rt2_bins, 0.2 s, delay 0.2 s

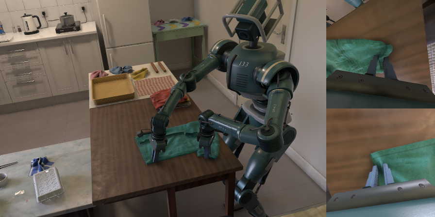R 603 60 796, 22 -6 -97, -6 -100 5, 17. L 363 146 794, -3 -4 -100, 70 71 -5, 19. Base. Camera 890 1117 1656, -28 -83 -48, -93 36 -9

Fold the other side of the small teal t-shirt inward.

0 128 126 128 128 129 128 236 127 127 128 128 128 128 234 128 128 128
